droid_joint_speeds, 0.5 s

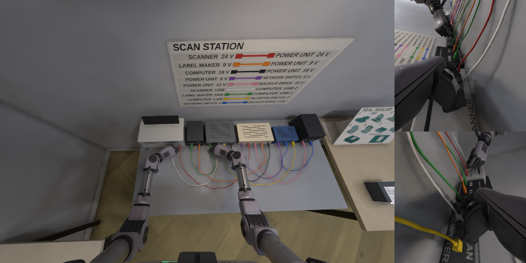R joints 2 0 76 59 -47 -127, 496 -140 38, 67 4 -74, 9 99 14, 4, tips 16 32 108, 22 59 109, 5 45 62, -12 43 56, -28 41 51. L joints -1 3 79 60 -44 -123, 484 176 38, 67 1 -75, -16 98 -14, 4, tips 16 -32 108, 22 -58 109, 5 -46 62, -12 -43 56, -28 -40 51. Torso joints 604. Base. Head 0 66. Camera 218 0 934, 40 0 -91, 0 -100 0

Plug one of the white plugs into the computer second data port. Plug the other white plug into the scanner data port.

[0.08, 0.01, -0.08, 0.01, 0.00, 0.00, 1.00, 0.000, 0.000, 0.000, 0.000, 0.000, 0.000, 0.000, 0.000, 0.000, 0.000, 0.000, 0.000, 0.000, 0.000, 0.000, 0.07, 0.01, -0.08, 0.08, 0.03, -0.10, 1.00, 0.000, 0.000, 0.000, 0.000, 0.000, 0.000, 0.000, 0.000, 0.000, 0.000, 0.000, 0.000, 0.000, 0.000, 0.000, 0.000, 0.000, 0.000, 0.000, 0.00, 0.00]
